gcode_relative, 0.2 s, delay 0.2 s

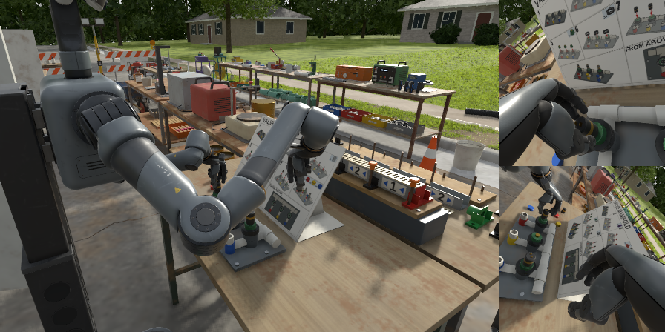R 524 -300 276, -1 0 -100, 42 91 0, 37, tips 16 20 123, 26 74 124, 6 74 125, -13 40 66. L 455 74 140, 0 0 -100, -80 -61 0, 37, tips 17 -20 123, 26 -74 125, 6 -74 125, -13 -40 67. Base. Camera -14 -903 665, 49 78 -39, 85 -53 0

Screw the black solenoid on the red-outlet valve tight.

T1 G91 G1 X0.0 Y0.0 Z0.0 A0.0 B0.0 C0.0 S37.6
T2 G91 G1 X0.3 Y0.1 Z0.4 A-0.1 B-0.1 C0.2 S34.4
T2 M100 (thumb) 0.1 -1.1 1.0
T2 M100 (index) 0.3 4.2 0.5
T2 M100 (middle) 0.0 3.9 0.0
